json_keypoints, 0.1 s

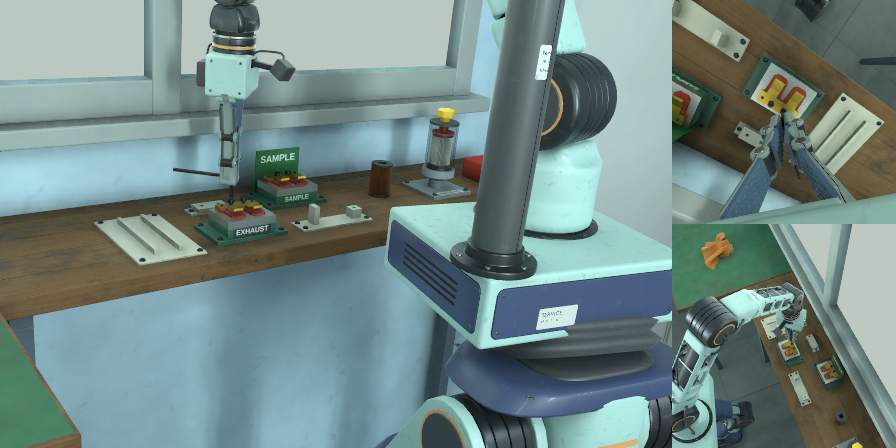R 423 271 96, 1 0 -100, -87 49 -1, 4. Camera -705 610 454, 85 -40 -35, -39 -92 8
{"arm": {"points": [422.5, 271.3, 215.9, 433.6, 264.8, 96.0, 412.7, 276.6, 95.9]}}

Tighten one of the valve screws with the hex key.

{"arm": {"points": [420.3, 271.9, 215.9, 431.2, 271.7, 96.0, 411.2, 271.7, 95.9]}}
